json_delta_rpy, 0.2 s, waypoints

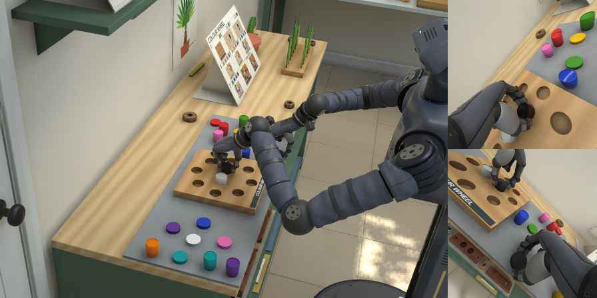R 474 -177 24, 0 0 -100, 99 16 0, 37, tips 15 18 125, 24 69 126, 6 70 126, -10 40 66, -21 39 60. L 608 12 57, 1 0 -100, -94 35 -1, 34, tips 15 -22 125, 24 -70 126, 6 -71 125, -10 -41 60, -21 -40 54. Base. Camera 277 1461 1111, 19 -81 -55, -96 -27 7

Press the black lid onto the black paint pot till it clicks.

{"right": {"position": {"x": 0.2, "y": -0.3, "z": -1.8}, "rotation": {"roll": -0.1, "pitch": 0.0, "yaw": 0.0}, "grip": 0.22, "thumb": {"thumb_x": 1.0, "thumb_y": 15.0, "thumb_z": -3.0}, "index": {"index_x": -1.0, "index_y": -5.0, "index_z": -2.0}, "middle": {"middle_x": 0.0, "middle_y": -6.0, "middle_z": -2.0}, "ring": {"ring_x": 0.0, "ring_y": 0.0, "ring_z": -3.0}, "little": {"little_x": 1.0, "little_y": 0.0, "little_z": -3.0}}, "left": {"position": {"x": -0.6, "y": 2.0, "z": 16.8}, "grip": 0.48, "thumb": {"thumb_x": 0.0, "thumb_y": 8.0, "thumb_z": 0.0}, "index": {"index_x": 0.0, "index_y": -8.0, "index_z": 0.0}, "middle": {"middle_x": 0.0, "middle_y": -8.0, "middle_z": 0.0}, "ring": {"ring_x": 0.0, "ring_y": 0.0, "ring_z": 2.0}, "little": {"little_x": 0.0, "little_y": 1.0, "little_z": 2.0}}, "base": {"forward": -0.2, "left": 0.0, "turn_left": 0.0}}
